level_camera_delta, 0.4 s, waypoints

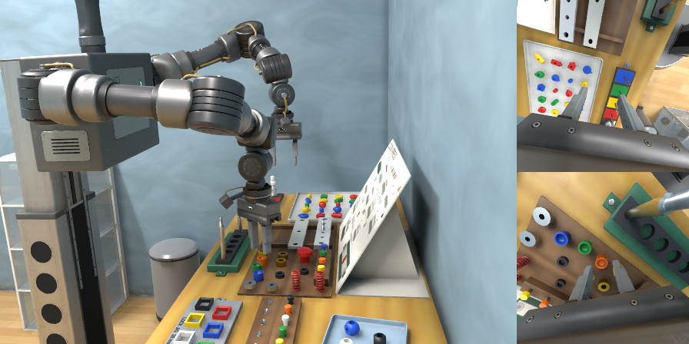R -20 453 1125, 0 100 0, -65 0 76, 35. L 63 321 1481, 0 100 0, -98 0 18, 54. Base. Camera 502, -1 23 97, 100 6 0

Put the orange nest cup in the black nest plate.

R501526497500501500500 L501500500500500500500 B500500500
